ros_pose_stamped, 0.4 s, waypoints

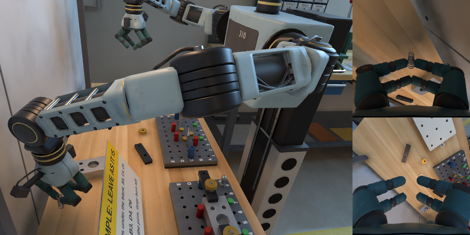R 402 -300 251, 0 0 -100, -82 58 0, 17, tips 19 -17 109, 19 17 109, -19 17 109, -19 -17 109. L 573 233 52, -8 -11 -99, 80 -59 0, 7, tips 19 11 109, 19 -12 109, -19 -6 108, -19 6 108. Base. Camera 438 671 516, -20 -84 -50, -98 18 9
right_pose: {position: {x: 0.4022, y: -0.3003, z: 0.2510}, orientation: {x: 0.459, y: -0.888, z: -0.001, w: 0.000}}
right_gripper: {position: 0.0174}
right_thumb: {thumb_x: 0.0186, thumb_y: -0.0167, thumb_z: 0.1087}
right_index: {index_x: 0.0186, index_y: 0.0169, index_z: 0.1092}
right_middle: {middle_x: -0.0186, middle_y: 0.0172, middle_z: 0.1093}
right_ring: {ring_x: -0.0186, ring_y: -0.0172, ring_z: 0.1086}
left_pose: {position: {x: 0.5725, y: 0.2326, z: 0.0524}, orientation: {x: 0.890, y: 0.450, z: -0.063, w: 0.031}}
left_gripper: {position: 0.0074}
left_thumb: {thumb_x: 0.0186, thumb_y: 0.0112, thumb_z: 0.1087}
left_index: {index_x: 0.0186, index_y: -0.0124, index_z: 0.1088}
left_middle: {middle_x: -0.0186, middle_y: -0.0060, middle_z: 0.1076}
left_ring: {ring_x: -0.0186, ring_y: 0.0061, ring_z: 0.1076}
base: {forward: 0.0000, left: 0.0000, turn_left: 0.000}

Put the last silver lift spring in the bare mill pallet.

right_pose: {position: {x: 0.4023, y: -0.3004, z: 0.2509}, orientation: {x: 0.459, y: -0.888, z: -0.001, w: 0.000}}
right_gripper: {position: 0.0176}
right_index: {index_x: 0.0186, index_y: 0.0170, index_z: 0.1090}
right_middle: {middle_x: -0.0186, middle_y: 0.0168, middle_z: 0.1091}
right_ring: {ring_x: -0.0186, ring_y: -0.0172, ring_z: 0.1085}
left_pose: {position: {x: 0.5604, y: 0.2246, z: 0.1652}, orientation: {x: 0.890, y: 0.450, z: -0.064, w: 0.030}}
left_gripper: {position: 0.0000}
left_thumb: {thumb_x: 0.0186, thumb_y: 0.0071, thumb_z: 0.1065}
left_index: {index_x: 0.0186, index_y: -0.0060, index_z: 0.1051}
left_middle: {middle_x: -0.0186, middle_y: -0.0025, middle_z: 0.1052}
left_ring: {ring_x: -0.0186, ring_y: 0.0026, ring_z: 0.1051}
